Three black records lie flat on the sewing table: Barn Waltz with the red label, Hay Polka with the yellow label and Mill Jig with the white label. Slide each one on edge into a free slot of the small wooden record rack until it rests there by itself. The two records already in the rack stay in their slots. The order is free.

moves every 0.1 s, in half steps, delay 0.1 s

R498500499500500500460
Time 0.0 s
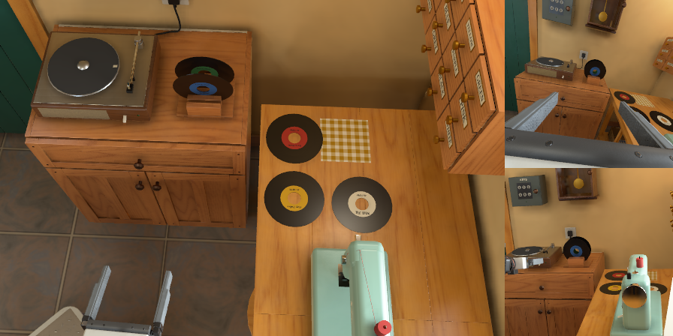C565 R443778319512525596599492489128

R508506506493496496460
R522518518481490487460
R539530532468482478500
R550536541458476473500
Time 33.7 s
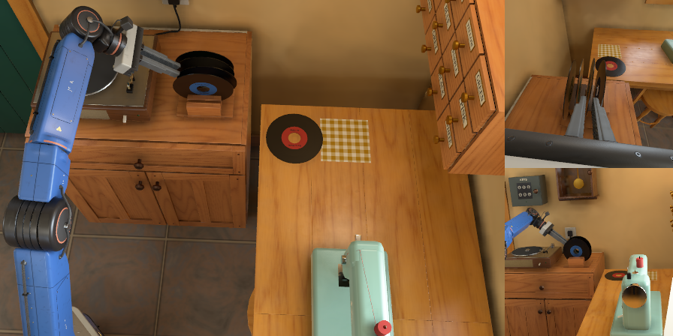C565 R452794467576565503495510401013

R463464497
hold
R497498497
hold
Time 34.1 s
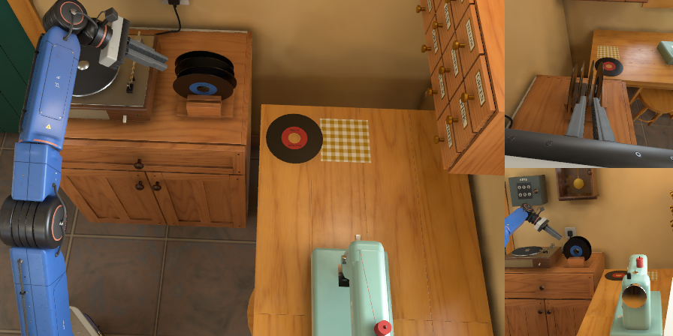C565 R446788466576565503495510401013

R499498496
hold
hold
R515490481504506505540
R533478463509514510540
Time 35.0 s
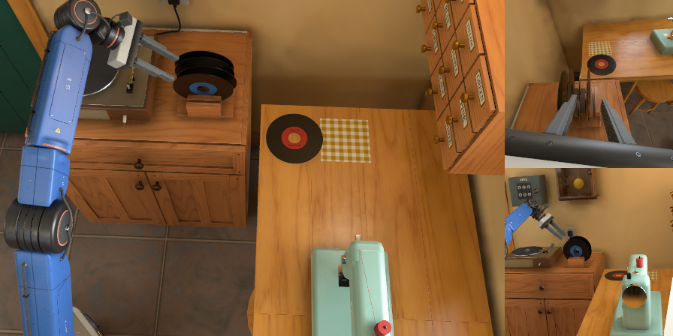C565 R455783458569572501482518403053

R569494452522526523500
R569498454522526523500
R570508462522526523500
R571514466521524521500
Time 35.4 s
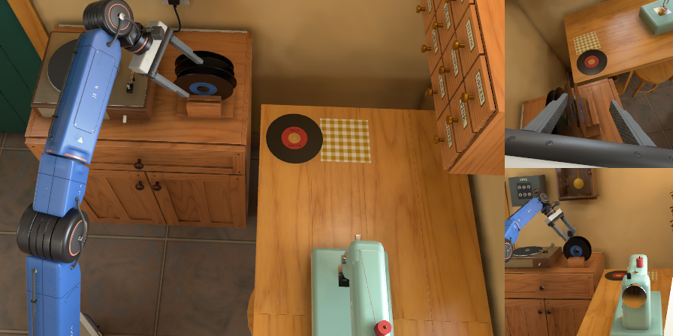C565 R468781449557582501462528412088

R572518468521524521500
R570524470521526521500
R572528476521526521500
R573534480521526521500
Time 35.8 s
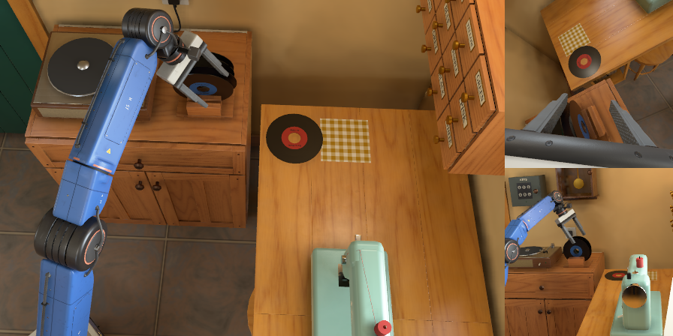C565 R483784442545589505443533425088

R574536482522524523500
R572540482523524522500
R573544486523524520500
R572546489521526521500
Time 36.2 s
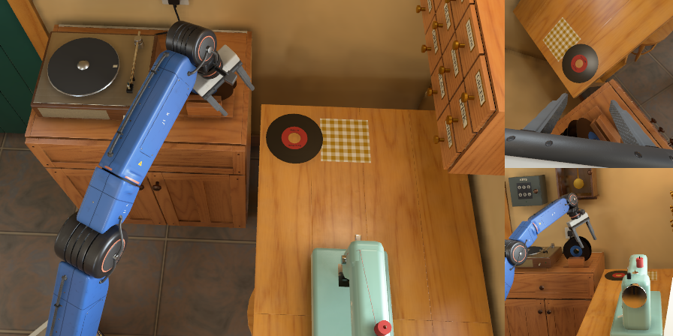C565 R498792439532594512426533441088

R573550492521526521500
R574554494522526523500
R574554494521524521500
R577558498521524521500
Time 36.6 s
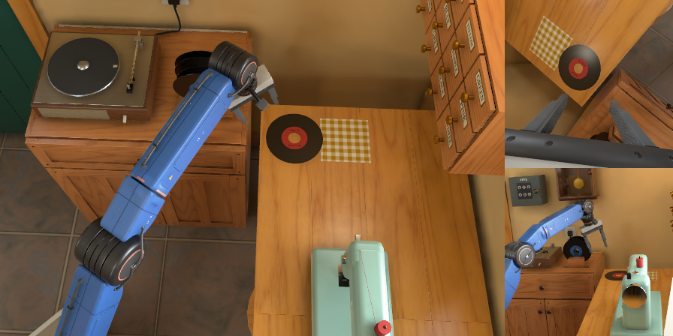C565 R513801437521595521412528461088

R575560498523524520500
R575562500523526522500
R576564502521526521500
R577566506521524521500
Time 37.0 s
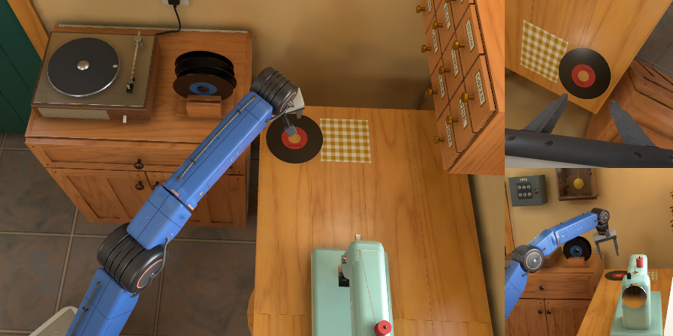C565 R529813437511594533404518480088

R573564505520524519500
R568562504520524519500
R556552506517520516500
R545540505514514512500
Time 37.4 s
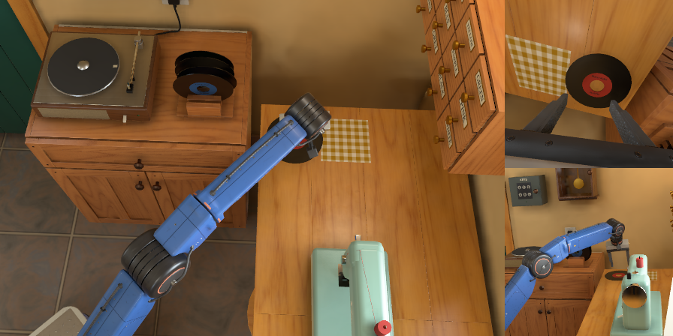C565 R544826438504590544400505499088

R524522503
R508508500
hold
hold
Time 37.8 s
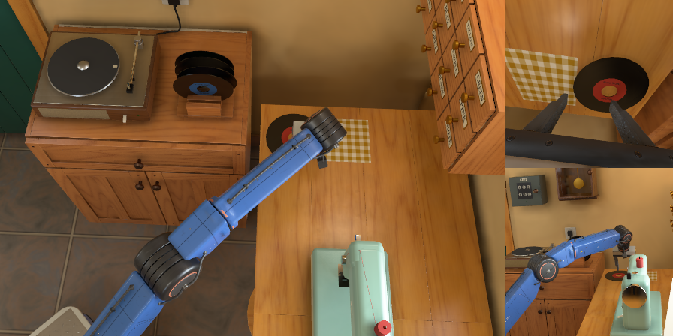C565 R551832439502587550400499505088

hold
R498500499
hold
R494500502500502500500
R492500502
R492500502
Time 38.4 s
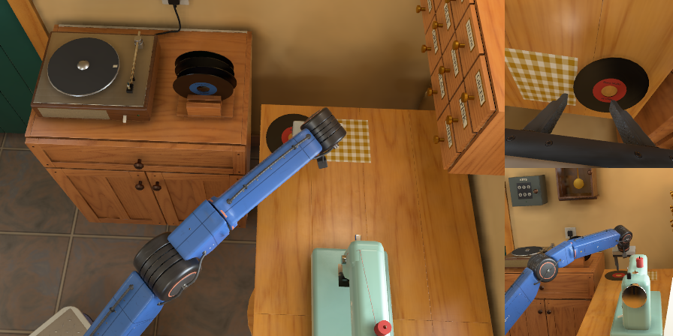C565 R550832439502587549400500506088

hold
hold
R499502498
R501518498
R504534499
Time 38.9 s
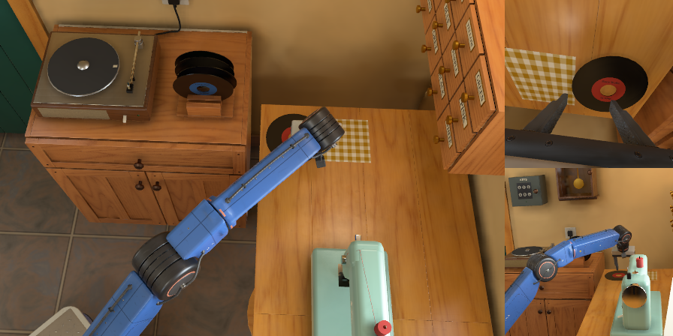C565 R550832439503587549400500506088

R502540499
R501532498502498499500
R499524498
R499520498
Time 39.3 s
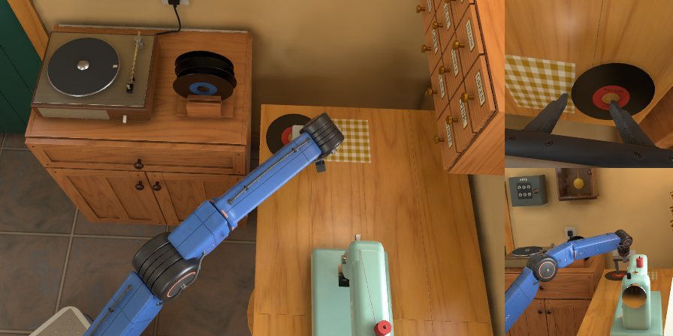C565 R551839439502587550400500506088

hold
hold
R498508499498502501540
hold
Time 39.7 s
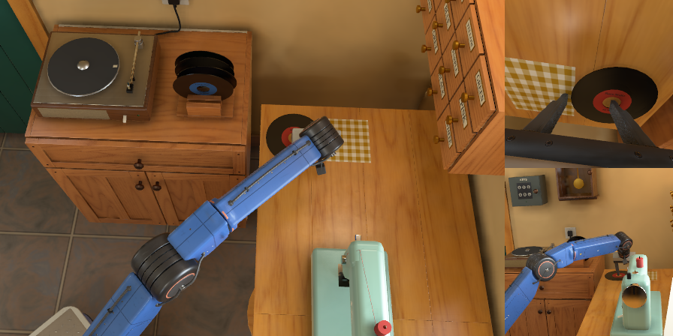C565 R551841439503586550400500505088

hold
hold
hold
hold
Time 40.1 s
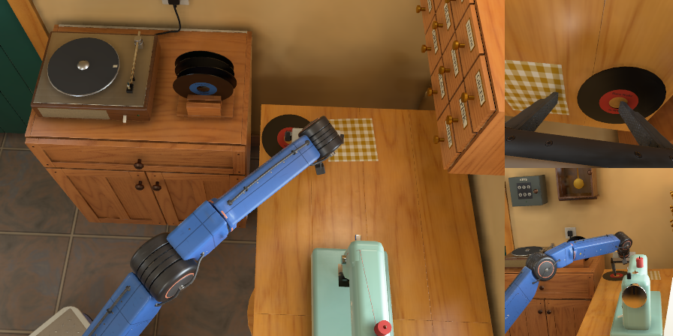C565 R551841439504586550400501506128

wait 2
R497504490496500499500
R495500478490502495500
R492496461483504486500
R492492446477504480500
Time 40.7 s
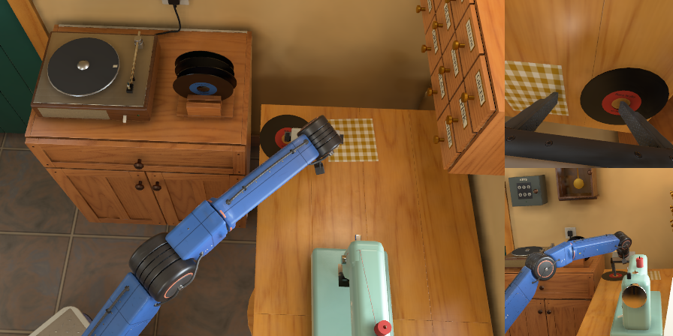C565 R551841437505588548400502507128

R491490436472504475500
R490490434469506474500
R488488435467506473500
R488488435467508473500
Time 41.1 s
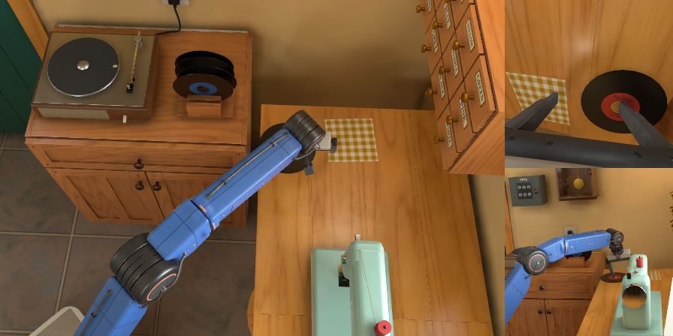C565 R549838426520593532402518509128

R486490435467506473500
R483488436468506472500
R472488437472506469500
R461486441475506466500
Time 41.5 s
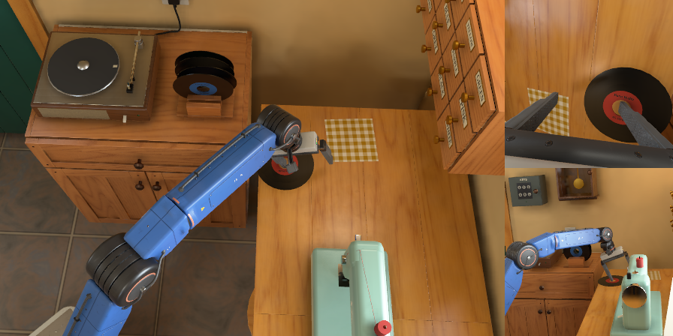C565 R546835413538592510407537508127

R444488452481502464500
R436490463488502466500
R442492474492500475500
R457494482495500483500
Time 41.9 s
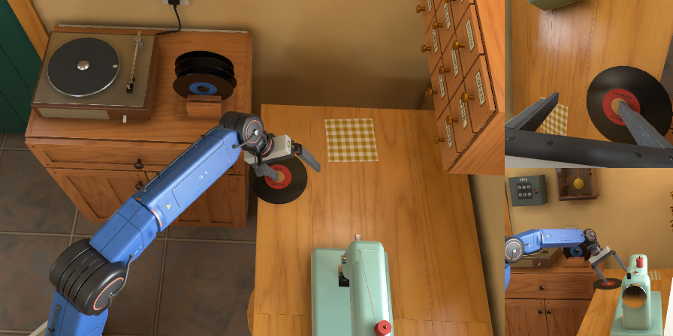C565 R537832404558581498419558506126

R474484489497498490500
R476472497498498492500
R453468502498500486500
R420476506499500475500
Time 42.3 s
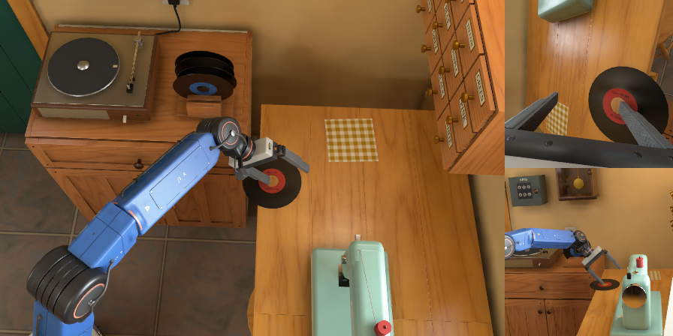C565 R531829402566575497425566504128

R397482506499500469500
R395488505498500467500
R404496506498500465500
R420506504498500465500
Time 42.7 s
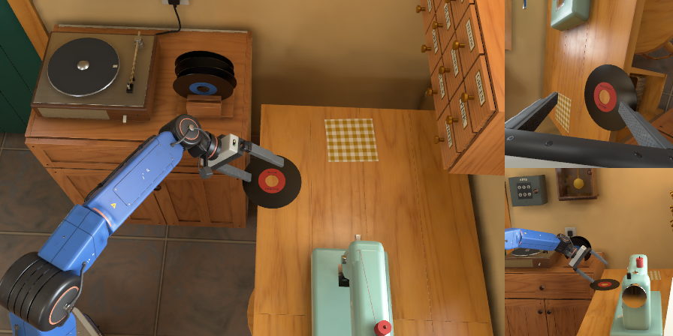C565 R513825403579561496439579504128

R451524503498500467500
R481534500497500470500
R515534500498500480500
R537524497
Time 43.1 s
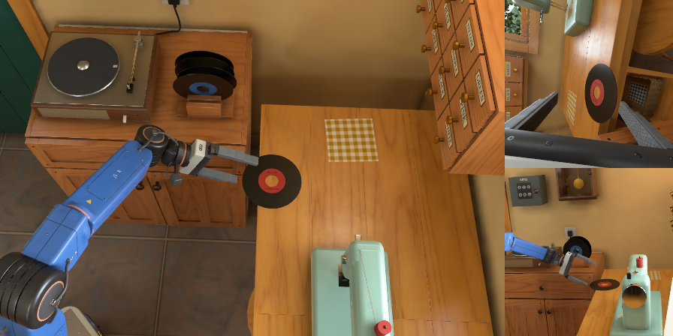C565 R502828403591541495459591502128

R548518494
R543516495
R526508496
hold
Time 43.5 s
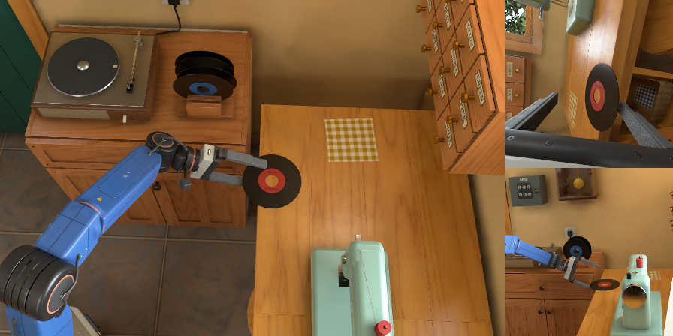C565 R510833403593537494463593502128

hold
R498500499
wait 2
R500500500500500500460
R500500500500500500460
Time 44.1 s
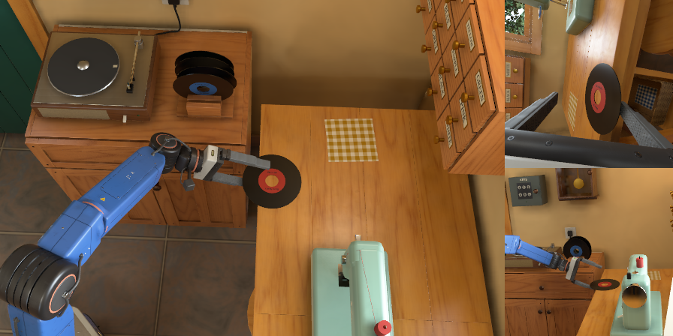C565 R511833403593538494462593502128

R498502499500500500460
R498500499
R498500499500500500460
R499500498500500500460
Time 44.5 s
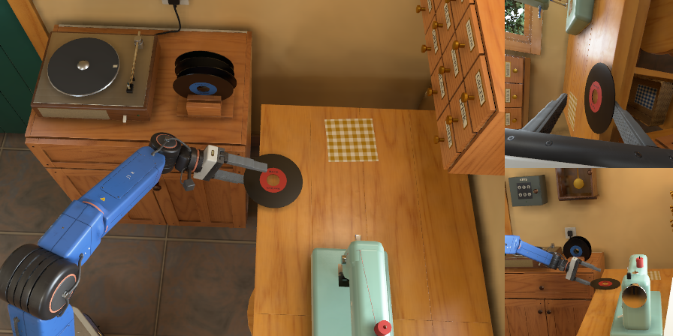C565 R511833403592538494462593502088

R499500498500500500460
R499500498500500500460
R498500501500500500460
R498500501500500500480
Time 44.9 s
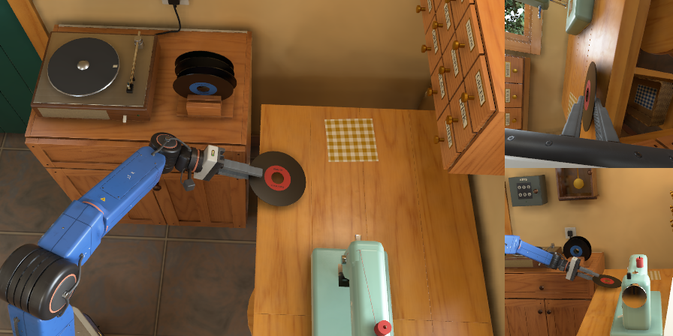C565 R511833403592538494462593502007

hold
hold
R498500499
R494478502499498504500
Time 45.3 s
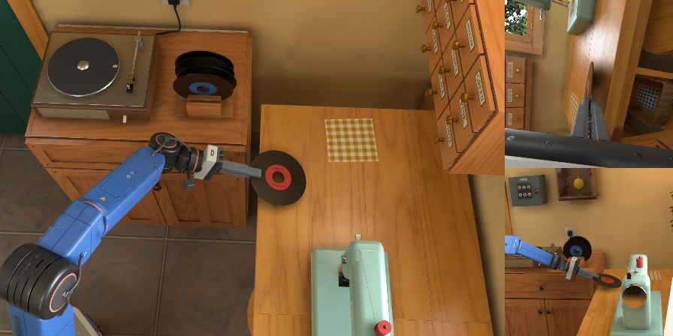C565 R512833403593536494464593502003

R487452504495494506500
R469434516486488508500
R453424525476482511500
R441428533471478513500
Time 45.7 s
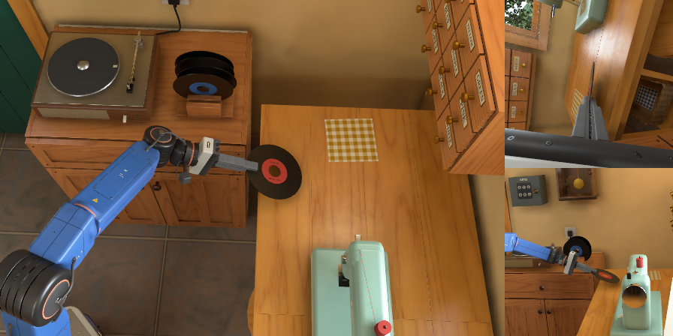C565 R508823405592539497461592494001

R439432533469476514500
R437436534470474511500
R439436533469474509500
R438436531469474509500
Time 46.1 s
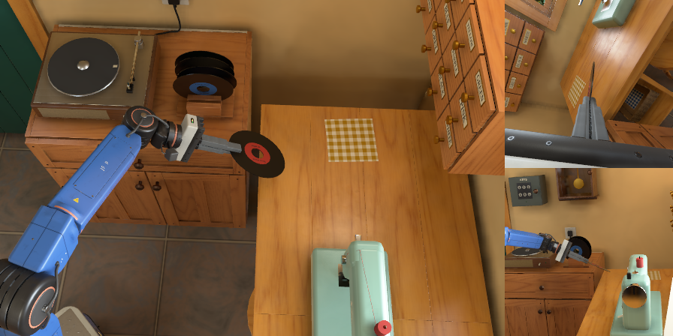C565 R496809412588547503457584468001

R439438533467474510500
R437438534468474512500
R438442536468474512500
R440446537469474509500
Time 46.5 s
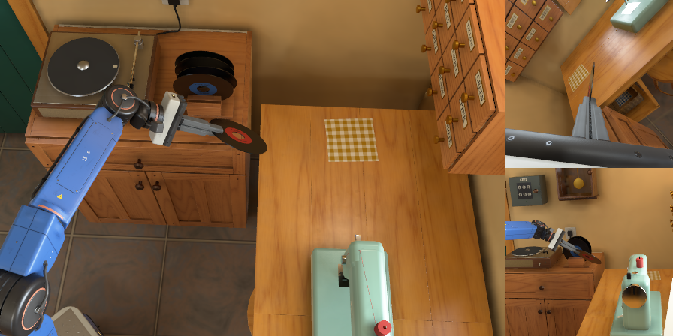C565 R483796419583555508459571442001

R443450540469474509500
R444454542469474509500
R444458544470474511500
R448466547469474509500
